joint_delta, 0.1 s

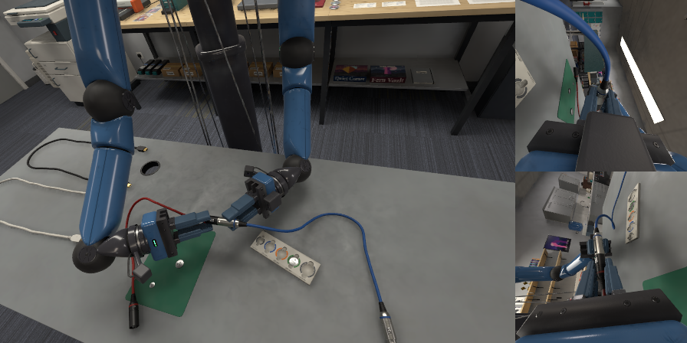R joints 19 28 37 70 -108 125, 500 -149 95, -12 98 -16, 41 -10 -90, 18. L joints -20 6 56 126 -51 -56, 515 -92 98, 51 -85 12, -24 -1 97, 18. Torso joints 802. Base. Camera 814 -36 566, -66 5 -75, 23 96 -14

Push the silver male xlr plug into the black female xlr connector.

R501504494496496499482 L500497505503505499529 B500500500
